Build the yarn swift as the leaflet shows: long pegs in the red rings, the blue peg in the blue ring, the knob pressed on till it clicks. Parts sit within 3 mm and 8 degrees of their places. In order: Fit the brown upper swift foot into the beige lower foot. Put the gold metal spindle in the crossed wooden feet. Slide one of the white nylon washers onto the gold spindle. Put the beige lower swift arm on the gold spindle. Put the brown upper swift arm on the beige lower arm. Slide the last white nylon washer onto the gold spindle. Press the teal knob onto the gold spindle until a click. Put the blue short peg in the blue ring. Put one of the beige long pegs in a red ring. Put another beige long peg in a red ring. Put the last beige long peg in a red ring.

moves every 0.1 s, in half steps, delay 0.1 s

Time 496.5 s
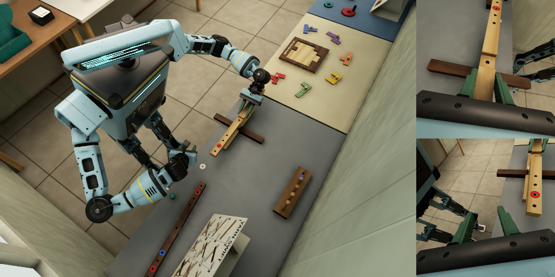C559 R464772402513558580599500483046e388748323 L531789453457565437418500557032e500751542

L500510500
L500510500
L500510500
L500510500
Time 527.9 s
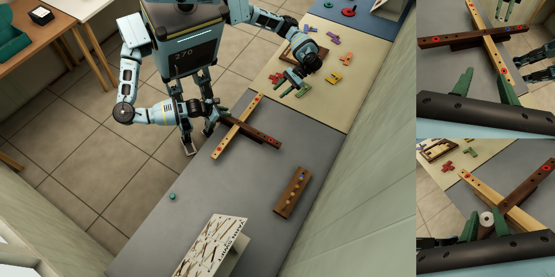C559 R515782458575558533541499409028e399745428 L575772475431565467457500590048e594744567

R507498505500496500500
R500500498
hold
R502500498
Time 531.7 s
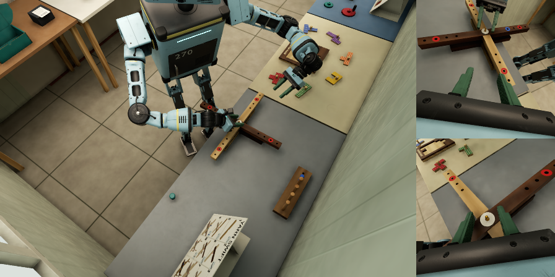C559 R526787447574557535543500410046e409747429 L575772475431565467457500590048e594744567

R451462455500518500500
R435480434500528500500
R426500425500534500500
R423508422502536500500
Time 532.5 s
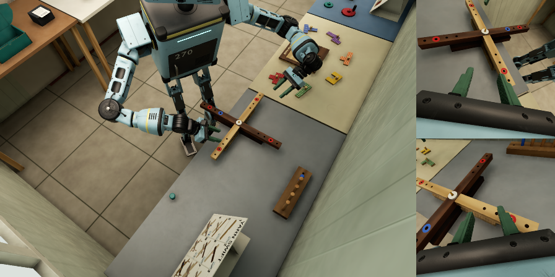C559 R499785420582557501501500400046e380741430 L575772475431565467457500590048e594744567

R419508418500536500500e440494524
R421508420500536500500e447496528
R421510420498538500500e453498527
R419510420498538500500
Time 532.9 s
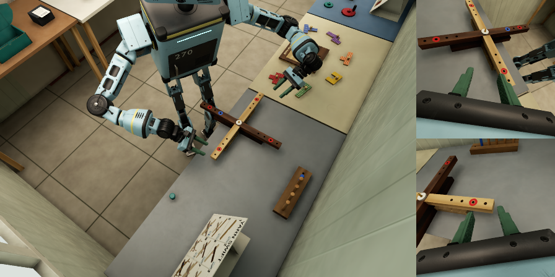C559 R482786402579557478473501404046e367740435 L575771475431565467457500590048e594744567

R417510422500536500500
R419506420500536500500
R417508420500538500500
R417510422500538500500
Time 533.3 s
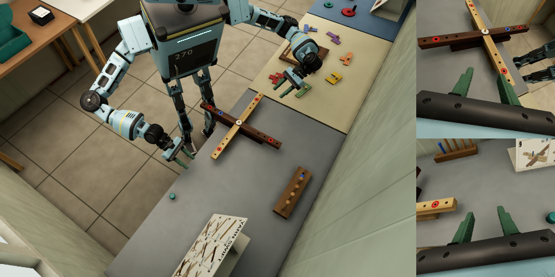C559 R464788385570557458448500415046e359740441 L575772475431565467457500590048e594744567

R417510422500536500500e483500514
R420508424500536500500e489498509
R424506429500534500500
R436508442500528500500
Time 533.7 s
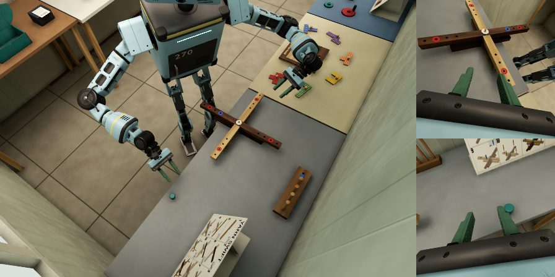C559 R446790368556558441427501432046e355740444 L575772475431565467457500590048e594744567

R453506459500520500500
R475502476500512500500
hold
hold
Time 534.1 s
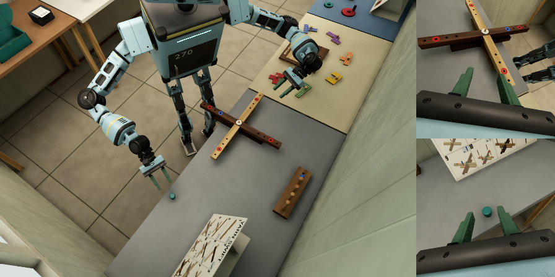C559 R438791360548558434419501442046e354741445 L575772475431565467457500590048e594744567

hold
R500500500
R502502498
R507512491498500502500
R516526484
R524538475
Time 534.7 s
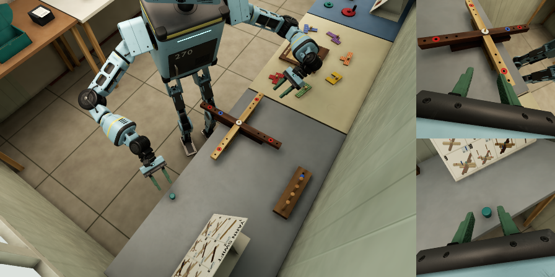C559 R439792360548558434419500442046e356742445 L575772475431565467457500590048e594744567

R527544471
R523546473
R516544480e535520490
R509536489e523514494
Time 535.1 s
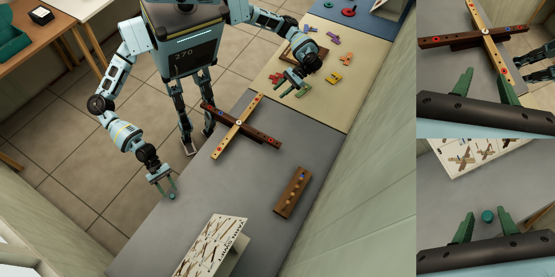C559 R444801354548558434419500442046e364748442 L575772475431565467457500590048e594744567

R505526493e516512496
R504516498e508508499
hold
hold
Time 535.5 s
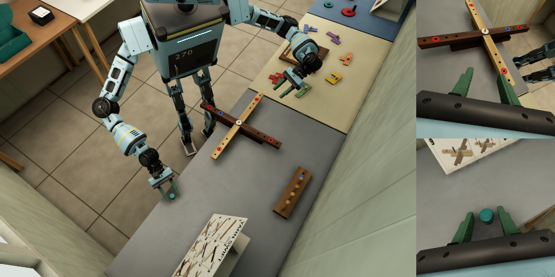C559 R445807352548557433419500442046e368751441 L575772475431565467457500590048e594744567

hold
R500500500500500500460
R500500500500500500460
R500500500500500500460
R500500500500500500471
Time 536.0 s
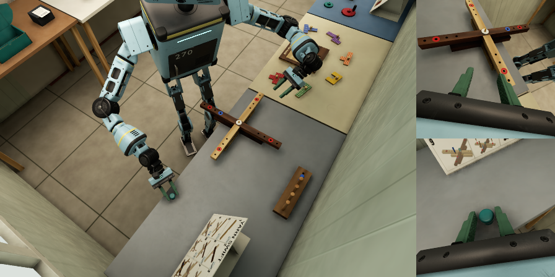C559 R445807352548557433419500442027e368751441 L575772475431565467457500590048e594744567

hold
hold
R500476500
R505456508500498500500
R523454532500488500500
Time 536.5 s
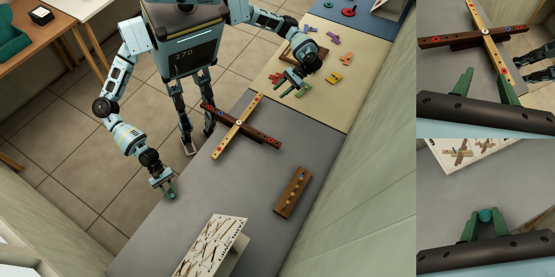C559 R445806352548557433419500442026e367750441 L575772475431565467457500590048e594744567

R547468563500478500500
R559474580500472500500
R563480588500470500500e486482499
R566482590500468500500
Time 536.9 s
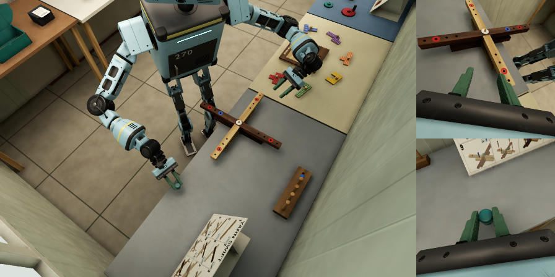C559 R454797364556557440428499431026e363747442 L575772475431565467457500590048e594744567

R568482591500468500500
R566484592502468500500
R564484592502468500500
R564482592500468500500e511490487
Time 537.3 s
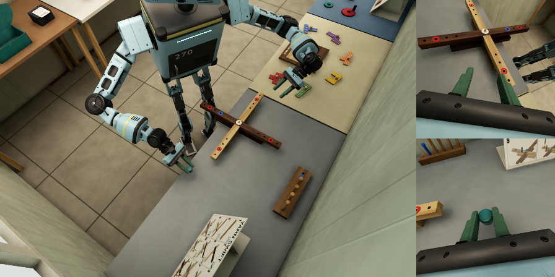C559 R468794384568557455445499416026e362744441 L575772475431565467457500590048e594744567

R564482592500468500500
R566482592500468500500
R566482594500468500500
R562482592502468500500e532496481
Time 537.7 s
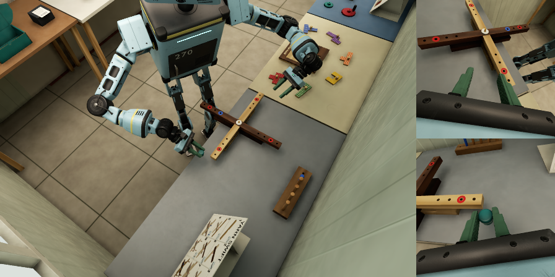C559 R482789403577557472467499406026e366744438 L575772475431565467457500590048e594744567

R562482592502468500500e538494478
R562482592500468500500e544498477
R562482594500468500500
R562482592500468500500
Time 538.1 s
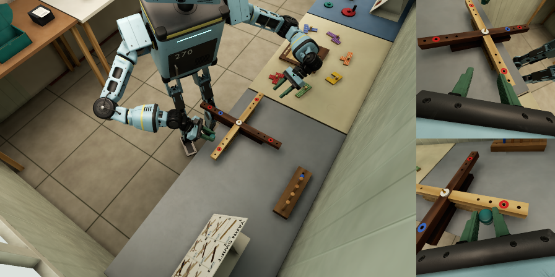C559 R495786424581557491490500401026e374744434 L575772475431565467457500590048e594744567

R562482590500468500500
R558482590500468500500
R555482583500472500500e564496481
R545486570500476500500
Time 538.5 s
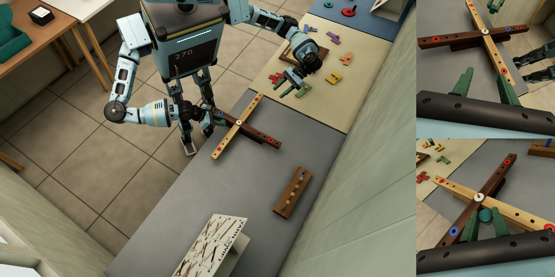C559 R508782443581557511514499401026e387745430 L575772475431565467457500590048e594744567

R533490551500482500500
R517494528
hold
hold
